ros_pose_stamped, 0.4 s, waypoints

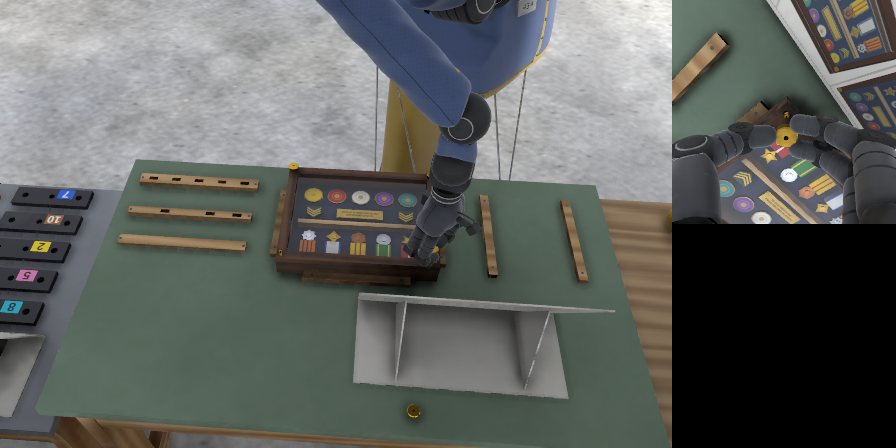R 378 -677 85, 0 1 -100, -5 -100 -1, 13, tips 0 -19 158, 15 16 159, -15 16 160. Base. Camera 735 -1365 1094, -43 46 -78, 72 69 1
pose: {position: {x: 0.3777, y: -0.6774, z: 0.0850}, orientation: {x: -1.000, y: 0.026, z: -0.001, w: 0.004}}
gripper: {position: 0.0127}
thumb: {thumb_x: 0.0000, thumb_y: -0.0193, thumb_z: 0.1583}
index: {index_x: 0.0152, index_y: 0.0155, index_z: 0.1594}
middle: {middle_x: -0.0152, middle_y: 0.0163, middle_z: 0.1602}
base: {forward: 0.0000, left: 0.0000, turn_left: 0.000}

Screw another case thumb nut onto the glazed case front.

pose: {position: {x: 0.3913, y: -0.6778, z: 0.0750}, orientation: {x: -0.996, y: -0.088, z: 0.000, w: 0.005}}
gripper: {position: 0.0000}
thumb: {thumb_x: 0.0000, thumb_y: -0.0144, thumb_z: 0.1560}
index: {index_x: 0.0152, index_y: 0.0133, index_z: 0.1583}
middle: {middle_x: -0.0152, middle_y: 0.0107, middle_z: 0.1578}
